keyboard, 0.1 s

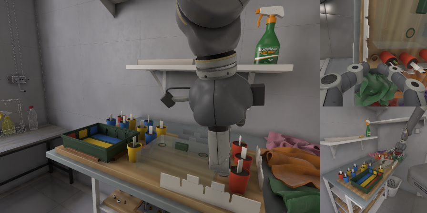R 132 162 295, 25 95 21, 39 -29 88, 13, tips 0 -19 176, 30 125 157, 0 17 178, -30 125 157. Base. Camera 294, 1 19 98, 100 -3 0

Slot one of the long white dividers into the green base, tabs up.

-
